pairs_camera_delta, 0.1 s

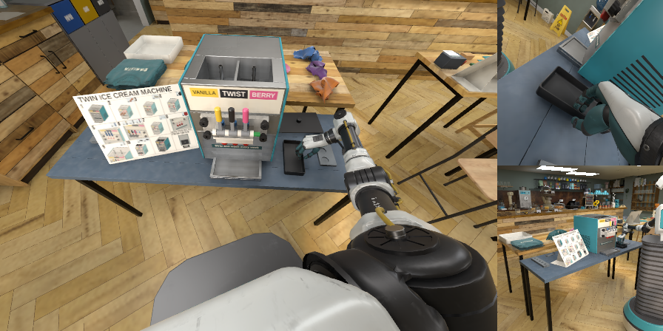R 266 -45 815, -19 55 82, -98 -17 -12, 15, tips 15 31 124, 24 60 125, 6 62 125, -10 40 66, -22 39 59. Base. Head -20 52. Camera 1387, 2 -56 -83

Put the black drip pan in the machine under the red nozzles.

grip=-7 thumb thumb_x=+0 thumb_y=+4 thumb_z=+0 index index_x=+0 index_y=-5 index_z=+0 middle middle_x=+0 middle_y=-4 middle_z=+0 ring ring_x=+0 ring_y=+1 ring_z=+0 little little_x=+1 little_y=+1 little_z=+0
